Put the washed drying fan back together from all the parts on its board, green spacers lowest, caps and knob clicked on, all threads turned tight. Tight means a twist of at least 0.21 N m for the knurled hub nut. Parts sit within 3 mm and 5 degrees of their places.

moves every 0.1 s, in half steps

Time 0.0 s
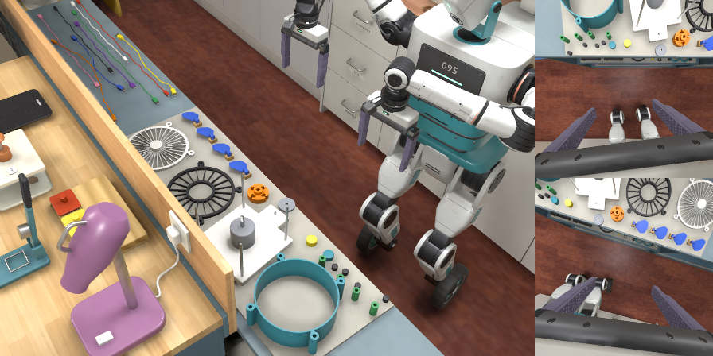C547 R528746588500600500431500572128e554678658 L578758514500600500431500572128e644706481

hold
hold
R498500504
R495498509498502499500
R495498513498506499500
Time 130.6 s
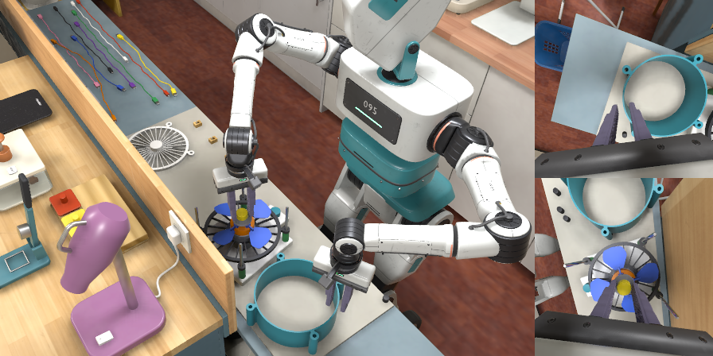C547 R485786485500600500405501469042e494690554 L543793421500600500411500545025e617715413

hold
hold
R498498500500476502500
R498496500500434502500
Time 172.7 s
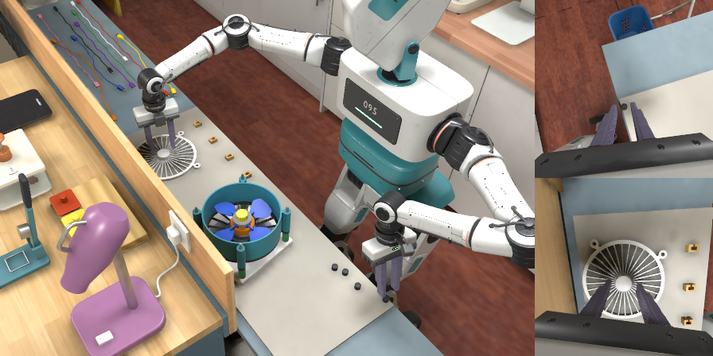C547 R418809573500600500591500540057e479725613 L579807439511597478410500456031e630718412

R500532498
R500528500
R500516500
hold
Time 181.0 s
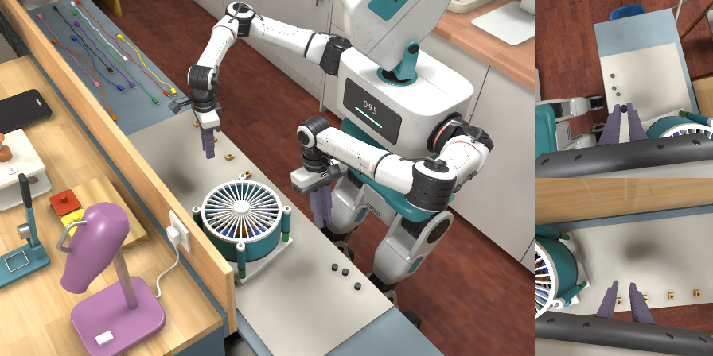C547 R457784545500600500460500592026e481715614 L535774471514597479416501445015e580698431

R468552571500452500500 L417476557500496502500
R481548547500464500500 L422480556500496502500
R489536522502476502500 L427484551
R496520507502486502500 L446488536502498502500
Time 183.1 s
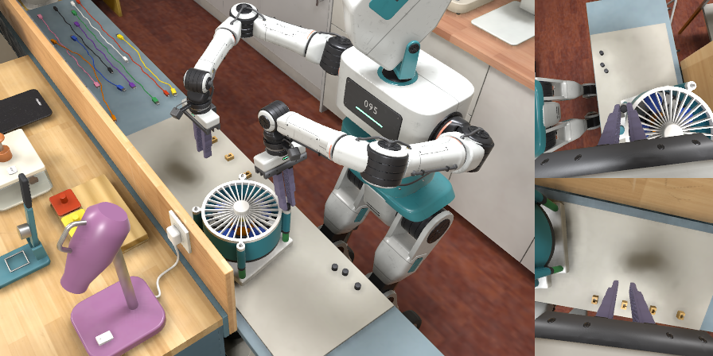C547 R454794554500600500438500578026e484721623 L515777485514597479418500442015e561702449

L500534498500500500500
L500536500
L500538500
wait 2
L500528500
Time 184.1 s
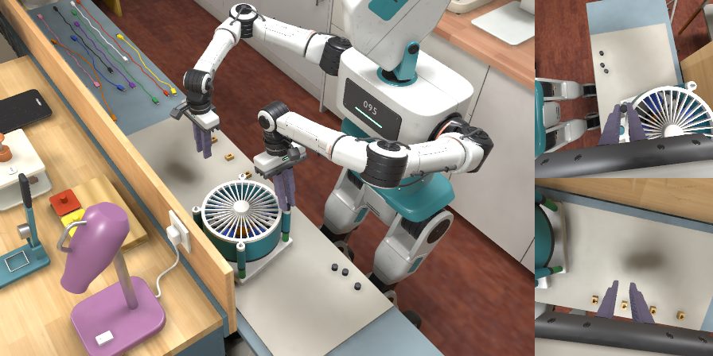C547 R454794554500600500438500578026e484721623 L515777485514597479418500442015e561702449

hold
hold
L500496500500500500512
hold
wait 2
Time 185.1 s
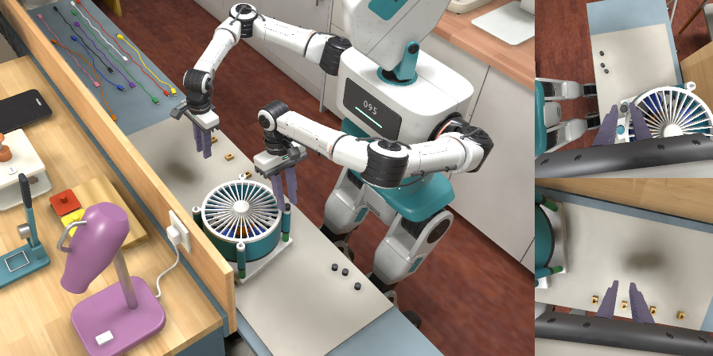C547 R454794554500600500438500579026e484721623 L515775485514597480418500442027e561701449

L509472494500498500504
L525476485500496500500
L544494474500494500500e533484466
L561516461500494500500
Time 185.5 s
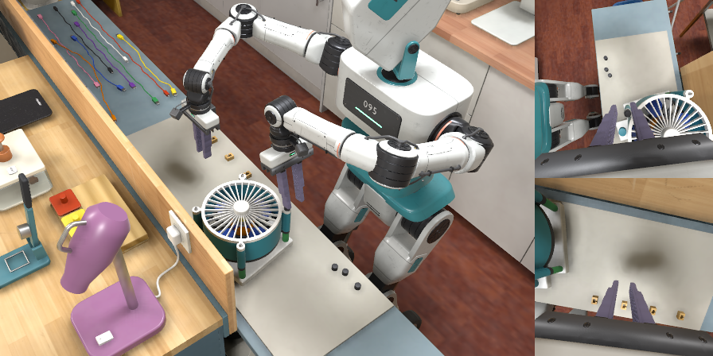C547 R454794554500600500438500578026e484721623 L520771482514597480420500440031e566698445

L572536455500492500500
L574548453500490498500
L572554455500490498500
L568558456500492498500
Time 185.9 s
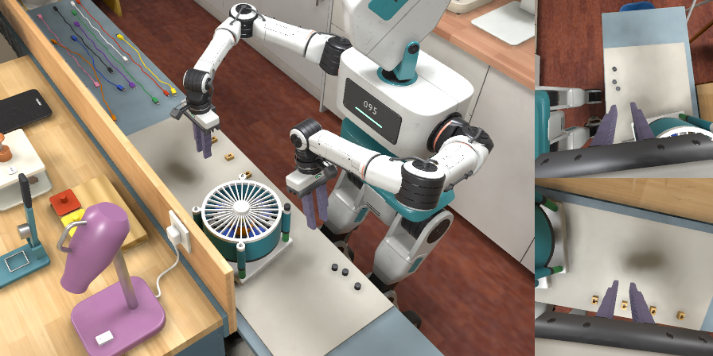C547 R454794554500600500438500578026e484721623 L536781472516597481424500435031e577701432

L565562460500492500500
L563566461500492500500
L556570466500492498500e539530467
L547572470500492498500e529530475
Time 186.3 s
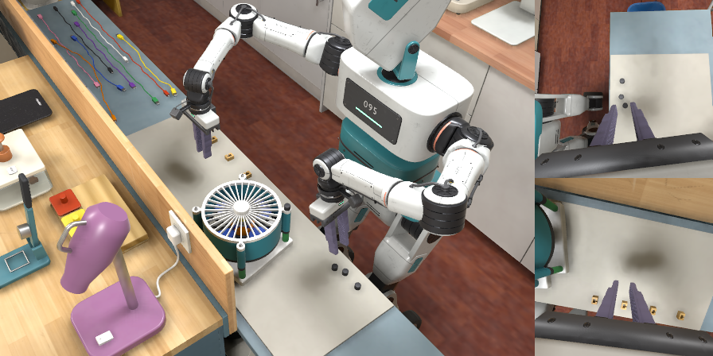C547 R454794554500600500438500579026e484721623 L550796463517597482428500430031e587708423

L532564480500492500500
L518548489
L507528495500498500500
L502510498
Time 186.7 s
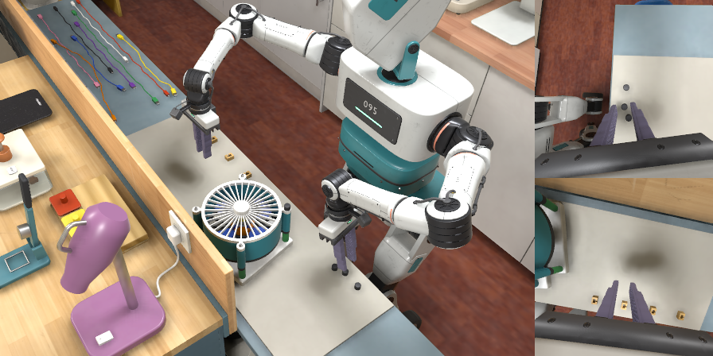C547 R454794554500600500438500579026e484721623 L555806460518597483431500428031e590713420

hold
hold
hold
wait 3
L500512500
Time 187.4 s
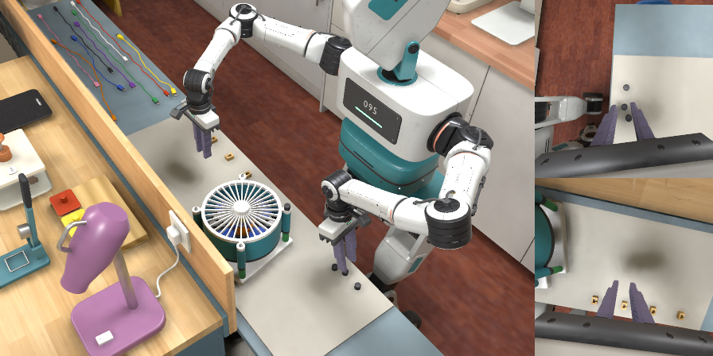C547 R454794554500600500438500578026e484721623 L555807460518597483431500428031e590713420

L500524502
L500530502
L498530500
L500528498
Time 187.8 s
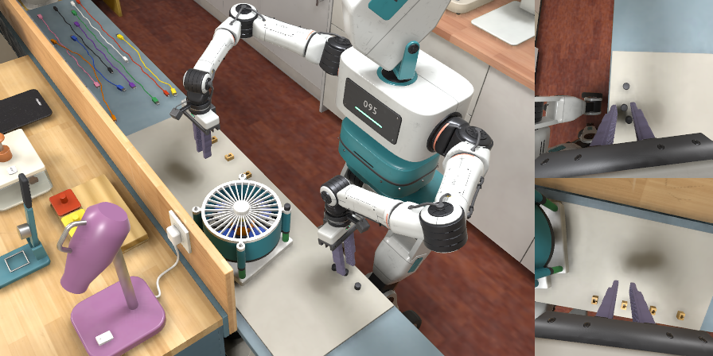C547 R454794554500600500438500578026e484721623 L555813460518597483431500428031e588717420

L500522500
L500512500
L500504500
hold
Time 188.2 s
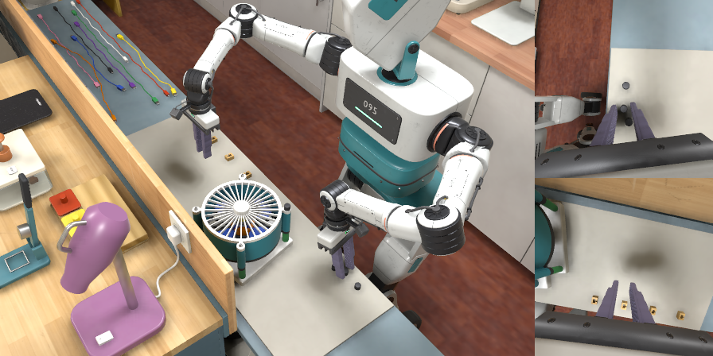C547 R454794554500600500438500578026e484721623 L555816460518597483431500428031e588719420

L500500500498500500469
hold
hold
hold
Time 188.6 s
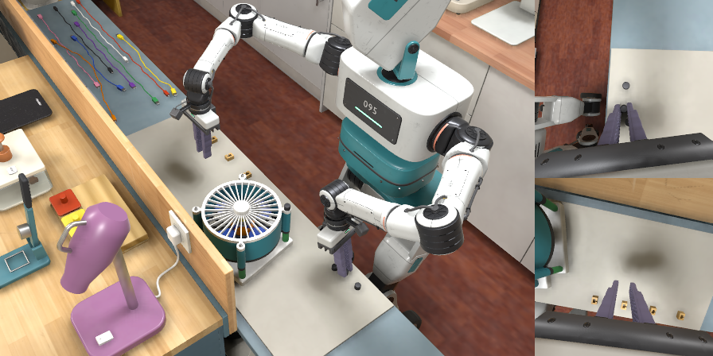C547 R454794554500600500438500579026e484721623 L555816460518597482431500428015e587719420

hold
hold
L500496500
L500482500
L498462500
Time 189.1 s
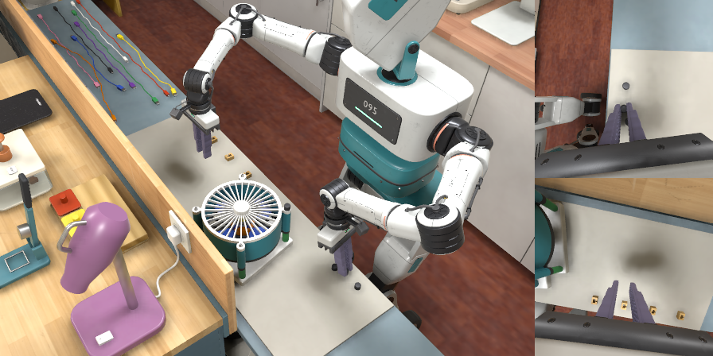C547 R454794554500600500438500579026e484721623 L555814460518597482431499428014e587718420

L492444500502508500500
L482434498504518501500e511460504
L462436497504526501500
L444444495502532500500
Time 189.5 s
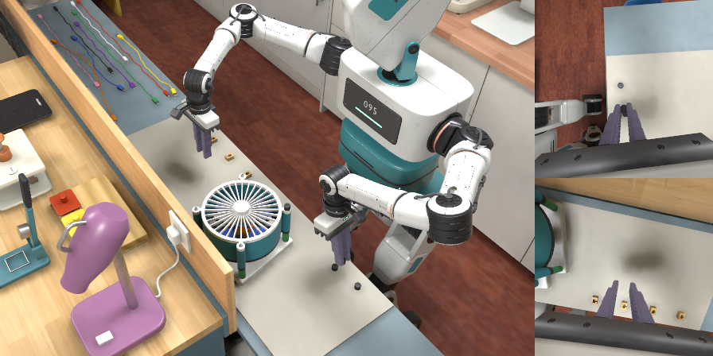C547 R454794554500600500438500579026e484721623 L550800460515597483423500437014e590710421

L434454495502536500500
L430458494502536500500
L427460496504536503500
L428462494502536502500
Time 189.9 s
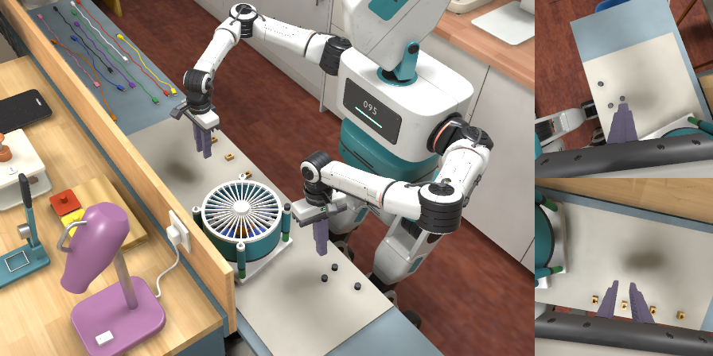C547 R454794554500600500438500579026e484721623 L534791459509598481408501460000e584707424

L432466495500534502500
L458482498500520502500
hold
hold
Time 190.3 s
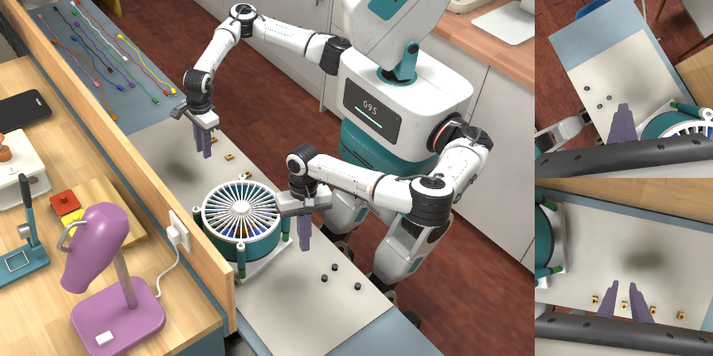C547 R454794554500600500438500578026e484721623 L525786458506598480403501475000e581706427

L511510498500512500531
L520524494500526500500
L533542488500542502500
L543554486498556502500
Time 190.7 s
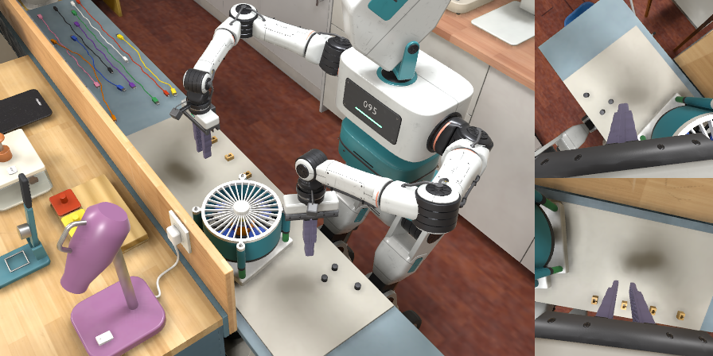C547 R454794554500600500438500578026e484721623 L529791457501598479400500494000e585708424

L543562488496564501500
L536564491496562501500
L524552494496546501500
L511536496496530499500
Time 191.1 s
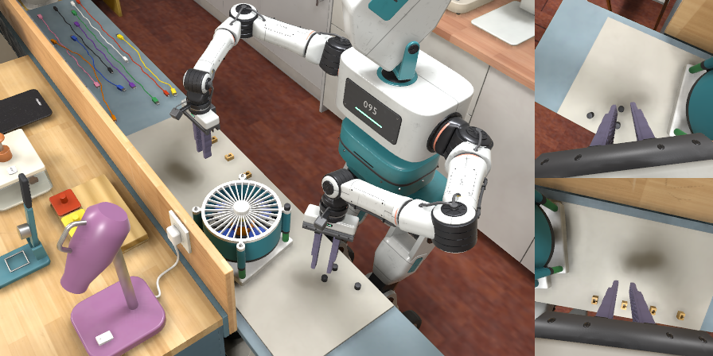C547 R454794554500600500438500579026e484721623 L537804454490597478407499537031e593715418

L502518498498514500500
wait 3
L500500500500500500500
hold
hold
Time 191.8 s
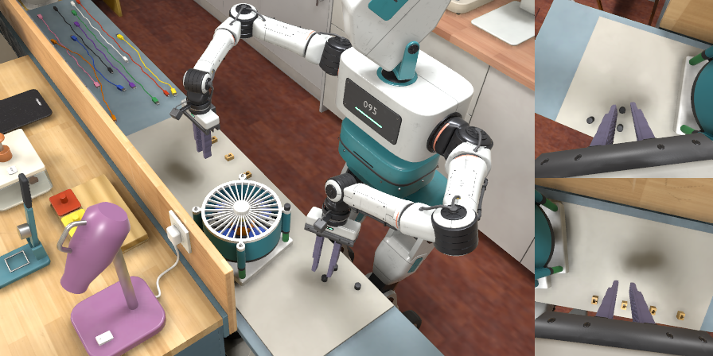C547 R454794554500600500438500579026e484721623 L538807454489597478410500544031e593716418

L506510503e498498502
L511520504
L511528504
L507532504
